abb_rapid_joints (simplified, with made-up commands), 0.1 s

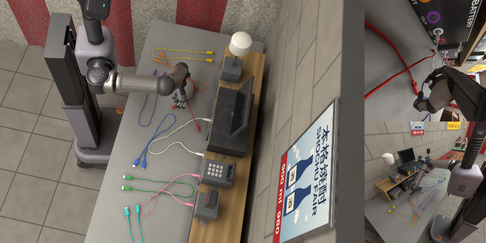R joints 92 7 49 85 -92 -94 128, 419 -82 26, -43 -24 -87, 49 -87 0, 15, tips 14 20 91, 14 58 91, 5 37 62, -8 34 55. Torso joints 793. Base. Camera 324 -1004 1816, 6 42 -91, 100 0 7
MoveAbsJ [91.5,6.6,48.6,84.6,-91.7,-94.3,128.2], v10, fine, tool0;
g_MoveTo 14.6;
Set_thumb [13.9,20.3,90.8];
Set_index [14.2,58.3,91.3];
Set_middle [5.1,36.7,62.4];
Set_ring [-8.4,33.6,55.2];
Set_torso [793.4];
Set_base [0.0,0.0,0.0];

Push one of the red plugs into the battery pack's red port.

MoveAbsJ [88.1,5.1,46.8,81.6,-93.6,-91.8,127.9], v150, fine, tool0;
g_MoveTo 14.3;
Set_thumb [13.9,20.7,90.9];
Set_index [13.5,58.8,91.6];
Set_middle [5.0,36.7,63.0];
Set_ring [-8.4,33.6,55.1];
Set_base [0.0,-0.1,0.0];
